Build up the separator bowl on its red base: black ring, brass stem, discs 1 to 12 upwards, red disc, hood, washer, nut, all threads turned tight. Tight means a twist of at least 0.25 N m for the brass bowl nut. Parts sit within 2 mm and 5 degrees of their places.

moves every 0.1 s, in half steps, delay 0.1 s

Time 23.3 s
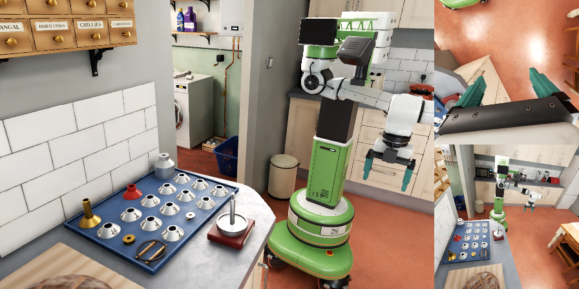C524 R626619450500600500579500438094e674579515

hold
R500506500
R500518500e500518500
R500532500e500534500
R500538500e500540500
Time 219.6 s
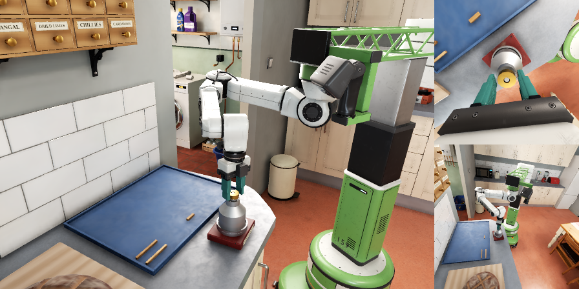C524 R513636458500600500579500562046e501564539

R500500500500398500500
R500500500500392500500e500510504
R500500500500390500500
R500500500500390500500
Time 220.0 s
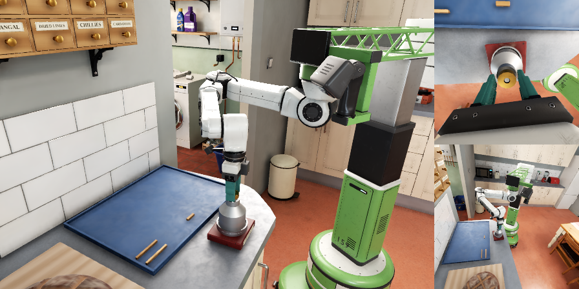C524 R513636458500600500524500597046e501565539

R500498500500392500500
R502498501500392500500
R502500501500390500500
R500500500500390500500
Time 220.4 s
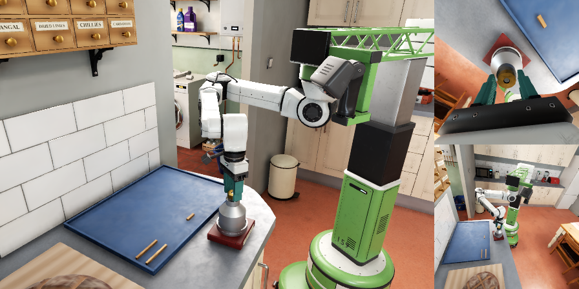C524 R513636458500600500446500584046e501566539

R500500500500392500500
R500500500500392500500
R500500500500390500500
R500498500500390500500
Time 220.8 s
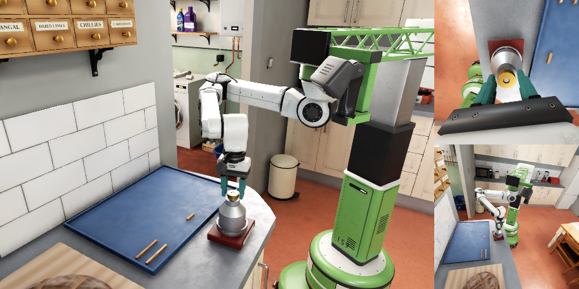C524 R513636458500600500402500520046e501566539

R500498500498392499500e501510506
R502500501500392500500
R500500500500390500500
R500500500500390500500
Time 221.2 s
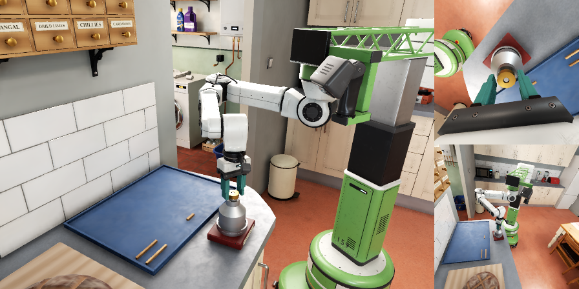C524 R513636458500600500418500443046e501567539

R500498500500392500500
R500498500500392500500
R500500500500390500500
R500500500500390500500
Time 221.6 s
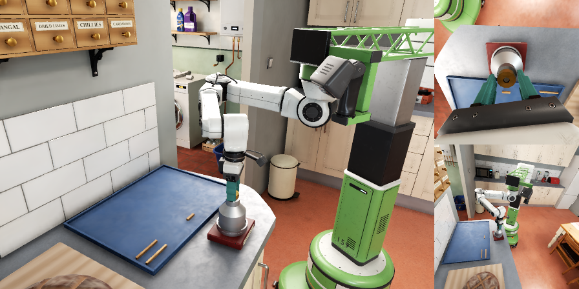C524 R513636458500600500484500401046e501567539

R500500500500390500500e500508500
R500498500500392500500
R500500500500392500500
R500498500500394500500
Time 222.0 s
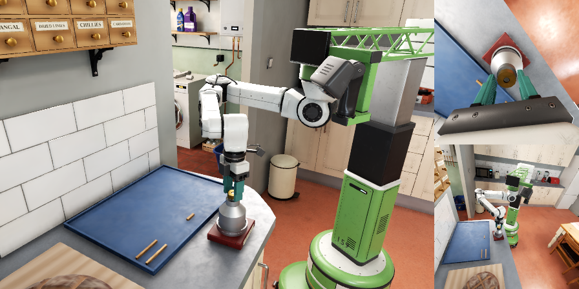C524 R513636458500600500560500420046e501568540

R500500500500426500500
R500500500500470500500
hold
R502498501500500500460
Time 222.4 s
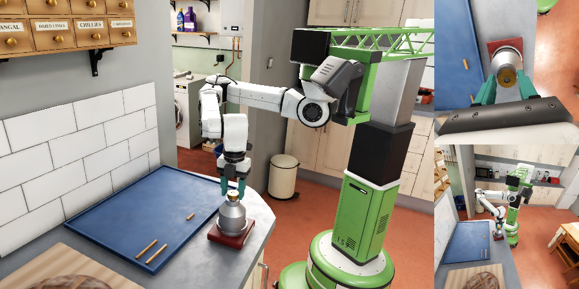C524 R513636458500600500592500462046e501568540

R502498501500500500460
R500500500500500500460
hold
R500500500500500500460
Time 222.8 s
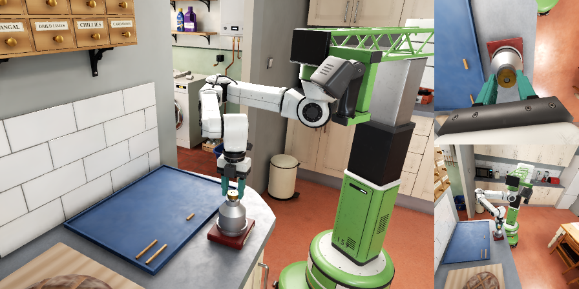C524 R513636458500600500592500462038e501568540

R500498500500500500490
R500498500500504500490
R500498500500536500490
R500498500500578500500
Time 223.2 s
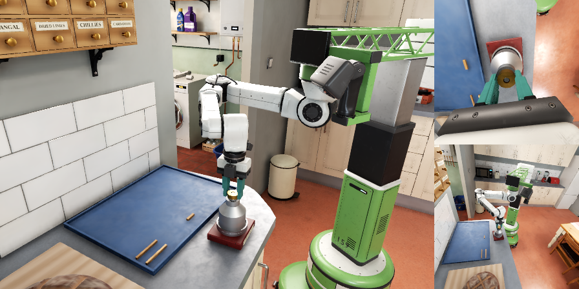C524 R513636458500600500591500458036e501568540

R500498500500602500500
R500498500500608500500e500502500
R500498500500610500500
R500498500500610500500
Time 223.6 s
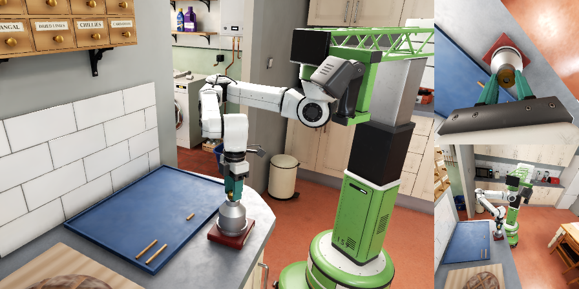C524 R513636458500600500539500408036e501568540

R500498500500610500500
R500498500500608500500
R500498500500608500500
R500498500500610500500
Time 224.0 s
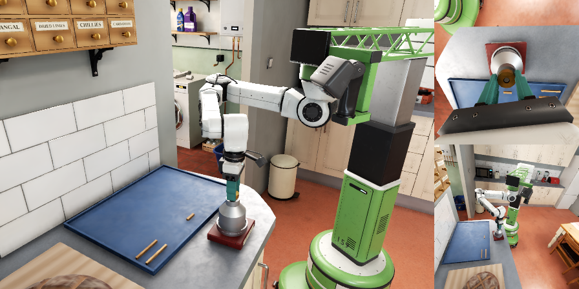C524 R513636458500600500452500412036e501567540

R500498500500610500500
R500498500500608500500e500502500
R500498500500608500500
R500498500500610500500
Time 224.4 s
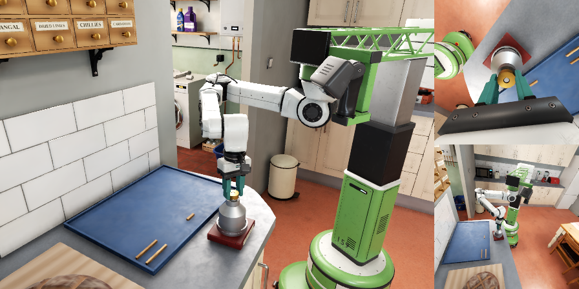C524 R513636459500600500407500464036e501567540

R500498500500610500500
R500498500500610500500
R498498499500610500500
R498498499500608500500e499506502
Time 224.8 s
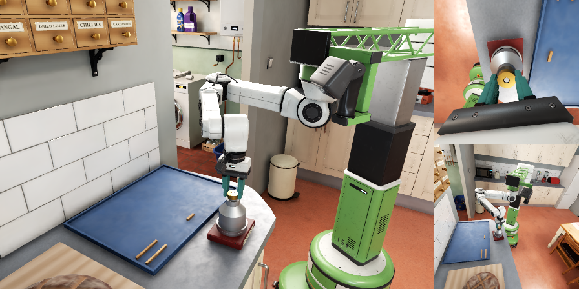C524 R513636459500600500410500543036e501566539

R498498499500608500500
R498498499500610500500
R498498499500610500500
R498498499500610500500
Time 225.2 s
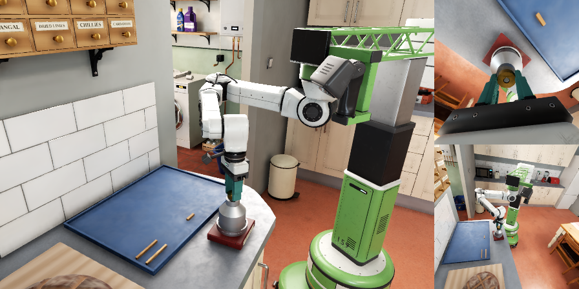C524 R513636458500600500468500595036e501567539

R498498499500610500500
R498498499500608500500
R498498499500608500500
R498498499500606500500
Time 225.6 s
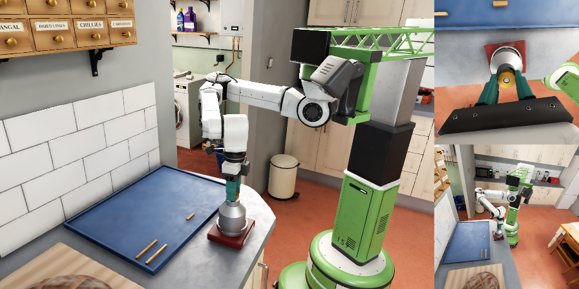C524 R513636458500600500546500589036e501566539

R498498499500574500500
R498498499500532500500
hold
hold
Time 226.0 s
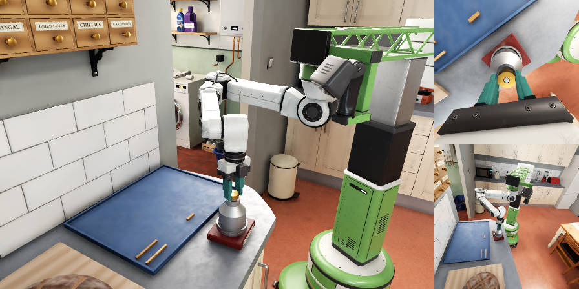C524 R513636458500600500579500561036e501565539

R500500500500500500500
hold
hold
hold
R500500500500500500510
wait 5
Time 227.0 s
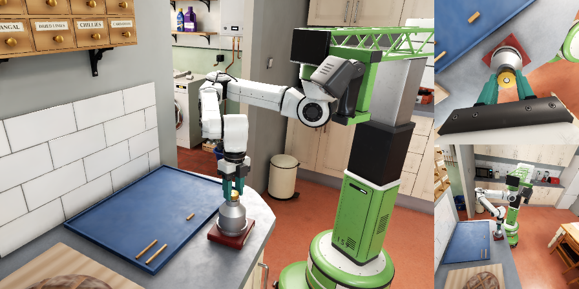C524 R513636458500600500580500561043e501565539

R500498500500498500500
R500498500500472500500
R500498500500432500500
R500498500500406500500
